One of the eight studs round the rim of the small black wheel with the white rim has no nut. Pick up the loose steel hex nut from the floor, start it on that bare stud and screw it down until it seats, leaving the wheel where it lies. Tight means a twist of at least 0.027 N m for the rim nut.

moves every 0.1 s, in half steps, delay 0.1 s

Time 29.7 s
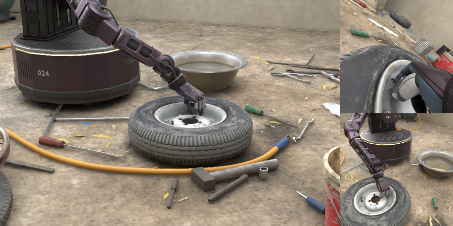C521 R521651649506599509595497469009t512525604i512556606m505537562r492533555l482533550e440572656

R516498487
R526498486
R527498495i500501500
R521498501i500501500
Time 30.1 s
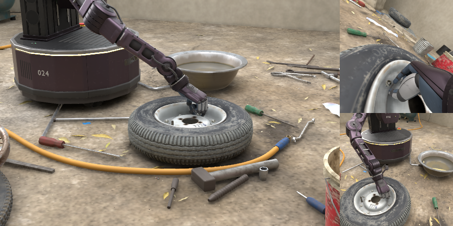C521 R525651647506599509595497469007t512525604i513553605m505537562r492534555l482533550e445572659

R505498508
R495498513
R494498517
R499498519t502501500
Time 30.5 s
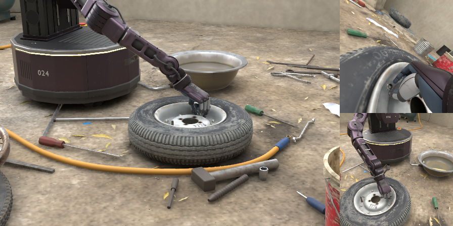C521 R525651649506599509595497469008t511524604i513553605m505537562r492534555l482533550e445571659

R506498517
R507498515t503502500
R495500513
R481500512
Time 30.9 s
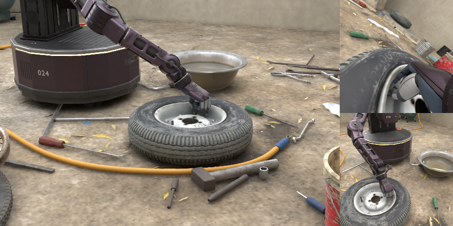C521 R526651652506599509595497469008t513524605i513554605m505537562r492534555l482533550e444572659

R482500502t500501500e487494489
R493498491t499500500
R495498483
R488498485
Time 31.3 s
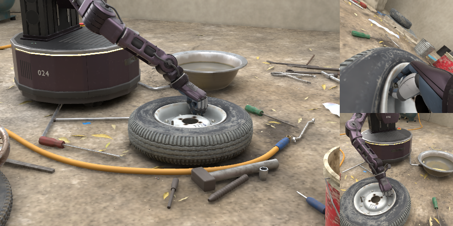C521 R523651651506599509595497469007t513526604i513555605m505537562r492534555l482533550e443571658

R483498487
R483500494i500497500
R491500495
R502500490i501495499
